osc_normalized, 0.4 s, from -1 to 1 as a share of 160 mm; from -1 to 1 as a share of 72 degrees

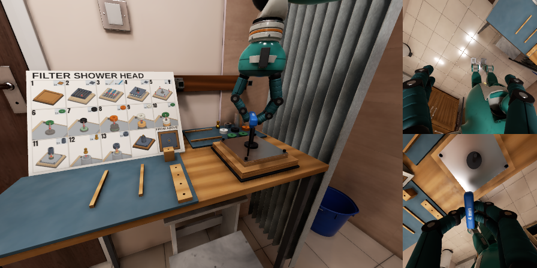R 274 -404 164, 1 2 -100, -92 -40 -1, 10, tips 0 -14 145, 12 13 146, -12 13 146. L 342 184 389, 0 0 -100, 0 -100 0, 126, tips 0 75 145, 12 -74 147, -12 -74 147. Base. Head -52 22. Camera 165 -73 250, 58 -73 -37, -78 -62 0

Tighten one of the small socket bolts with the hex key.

[0.028, -0.013, -0.032, 0.000, 0.000, -0.348, 1.00, 0.000, 0.000, 0.000, 0.000, 0.000, 0.000, 0.000, 0.000, 0.000, 0.000, 0.000, 0.000, 0.000, 0.000, 0.000, -1.00, 0.000, 0.000, 0.000, 0.000, 0.000, 0.000, 0.000, 0.000, 0.000, 0.000, 0.000, 0.000, 0.000, 0.000]
